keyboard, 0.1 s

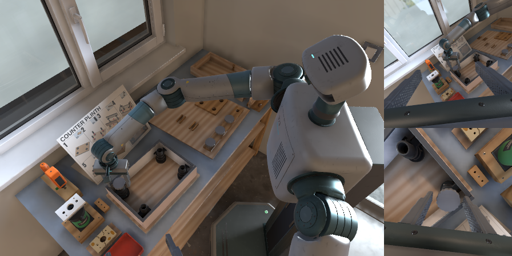R -316 1076 543, 0 100 0, -100 0 0, 72. L -117 659 164, -41 41 82, 91 21 35, 128. Base. Camera 1205, 0 78 62, 100 0 0

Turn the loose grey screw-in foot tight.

R> f1 q12
